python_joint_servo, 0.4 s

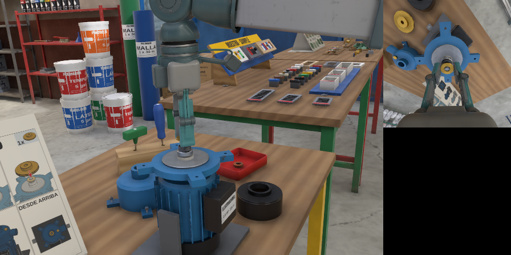R joints -12 98 167 167 0 -97 -33, 819 167 239, 0 0 -100, -70 71 0, 28. Torso joints 613. Base. Camera 490 680 451, 50 -81 -31, -86 -51 -5
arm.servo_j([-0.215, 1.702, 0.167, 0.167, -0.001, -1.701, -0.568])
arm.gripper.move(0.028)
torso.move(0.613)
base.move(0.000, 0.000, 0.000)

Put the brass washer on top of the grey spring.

arm.servo_j([-0.214, 1.686, 0.166, 0.166, -0.002, -1.683, -0.568])
arm.gripper.move(0.025)
